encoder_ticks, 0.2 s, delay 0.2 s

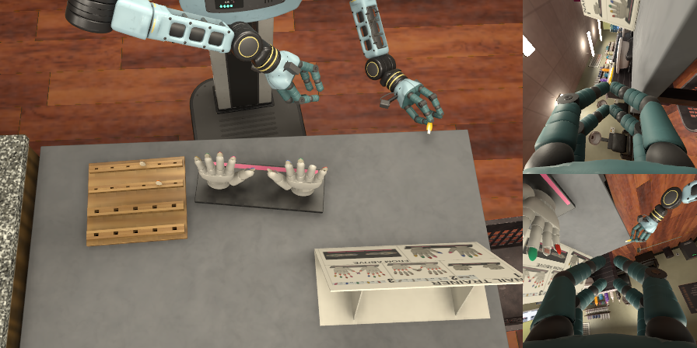R joints 135 20 -117 125 -94 22 154, 369 114 277, 26 66 -70, -82 54 20, 10, tips 19 -13 131, 19 13 131, -19 12 131, -19 -13 131. L joints -40 17 12 100 50 39 -21, 375 473 44, 89 43 15, 16 2 -99, 0, tips 19 6 130, 19 -7 131, -19 -6 130, -19 5 130. Torso joints 718. Base. Camera 994 -103 1445, -35 6 -93, 16 99 0
3581,2273,711,3471,980,2295,3795,10,19,-13,131,19,13,131,-19,12,131,-19,-13,131,1591,2243,2187,3184,2616,2492,1811,0,19,6,130,19,-7,131,-19,-6,130,-19,5,130,718,0,0,2048

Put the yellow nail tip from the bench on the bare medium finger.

3581,2273,711,3471,981,2296,3794,10,19,-12,131,19,13,131,-19,12,131,-19,-12,131,1622,2423,2131,3096,2466,2669,1928,0,19,-3,126,19,9,123,-19,8,123,-19,-9,123,718,0,0,2048
